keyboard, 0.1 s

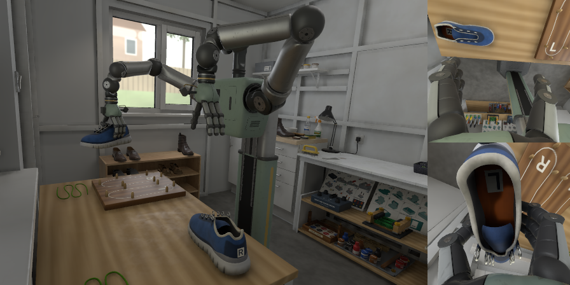R -491 194 1237, 0 100 0, 89 0 -46, 65, tips 0 -42 145, 23 40 146, 0 41 146, -23 42 147. L -27 98 855, 0 100 0, -55 0 84, 126, tips 0 76 145, 23 -74 147, 0 -74 147, -23 -74 147. Base. Camera 1216, 1 17 99, 100 -5 0

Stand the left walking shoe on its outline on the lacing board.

R> d6 f2 s4 e1 x14 L> w1
